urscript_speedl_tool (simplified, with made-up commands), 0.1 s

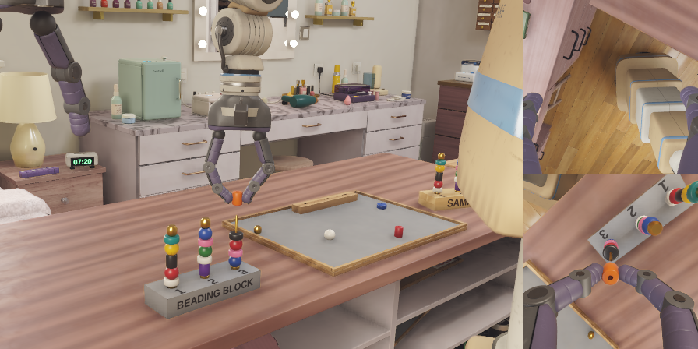R -27 262 902, 0 100 -9, -100 0 -1, 11, tips 0 -14 145, 0 13 146. L -191 103 506, 0 100 0, 36 0 93, 126, tips 0 75 146, 0 -74 147. Base. Camera 410, 1 25 97, 100 -4 0

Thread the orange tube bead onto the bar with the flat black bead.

right: speedl(in_tool([0.006, 0.000, 0.036, 0.00, 0.00, 0.00]), a=5)
right: rq_move(255)
right: set_thumb([0.000, 0.000, 0.000])
right: set_index([0.000, 0.000, 0.000])
left: speedl(in_tool([0.000, 0.000, 0.000, 0.00, 0.00, 0.00]), a=5)
left: rq_move(0)
left: set_thumb([0.000, 0.000, 0.000])
left: set_index([0.000, 0.000, 0.000])
set_base([0.000, 0.000, 0.00])
